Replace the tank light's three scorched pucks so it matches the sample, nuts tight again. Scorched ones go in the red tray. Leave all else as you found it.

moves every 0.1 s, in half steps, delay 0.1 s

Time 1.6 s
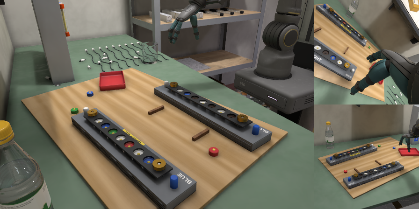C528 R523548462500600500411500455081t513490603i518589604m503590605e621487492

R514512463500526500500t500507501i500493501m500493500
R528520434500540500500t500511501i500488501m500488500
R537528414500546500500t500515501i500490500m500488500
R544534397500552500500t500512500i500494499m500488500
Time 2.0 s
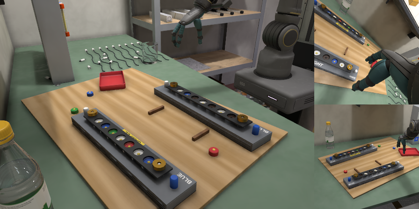C528 R527550455500600500404500471069t513498604i518579607m503581605e623487491

R546536391500558500500t500511500i500493499m500488500
R546534391500564500500t500505500i500491500m500495500
R546532391498566500500t500504500i500496500m500495500
R544532391498568502500t500499500m500499500
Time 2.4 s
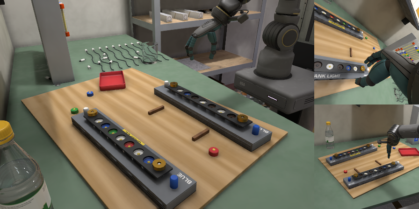C528 R535557435501600501400501507047t513510605i518569606m503569605e619487487

R544532391498568502500t500510499i500496499m500496499
R546534391498568502500t500501500i500498500m500499500
R546534393498568500500t500509499i500494499m500496499
R546536393498566500500t500497500i500500501m500501500
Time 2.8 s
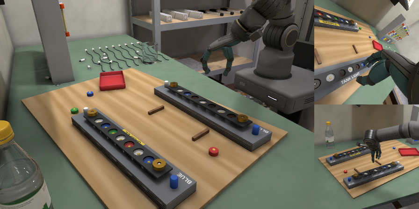C528 R544562415500600500412500547040t513514604i518567605m503567605e601491476

R546540395500564500500i500501500m500501500
R545550401500558500500
R539558412500552500500
R527558438500546500500
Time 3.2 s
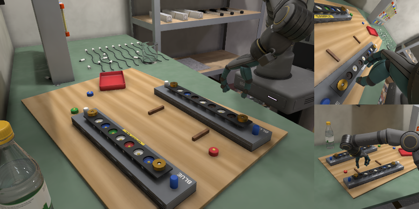C528 R552570396500600500436500577042t513512604i518567605m503567605e590506455

R516550463500538500500
R505532486498524500500
hold
hold
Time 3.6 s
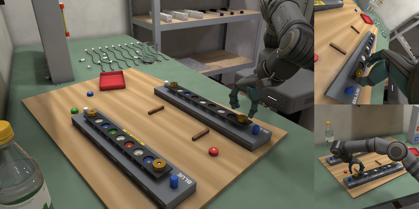C528 R555579389500600500454500589043t513512604i518567605m503567605e589520443

R498498502500500500500
hold
hold
R500510502t500503500i500497500m500498500
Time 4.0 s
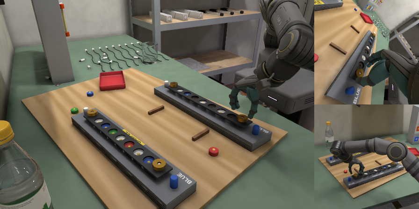C528 R555579389500600500454500589043t513512604i518567605m503567605e589520442

R502520504t500505500i500495500m500496500
R502528504t500505500i500495500m500496500
R500524504t500504500i500495500m500496500
R500516502t500504500i500495500m500496500
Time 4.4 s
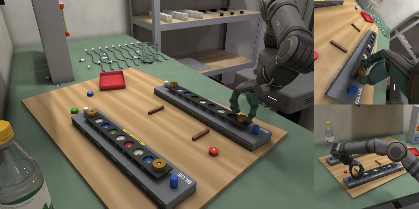C528 R556582390500600500454500589035t513516604i518562605m504563605e589521442

Rt500504500i500495500m500496500
Rt500504500i500495500m500496500
Rt500504500i500495500m500496500
Rt500499500i500495500m500496500
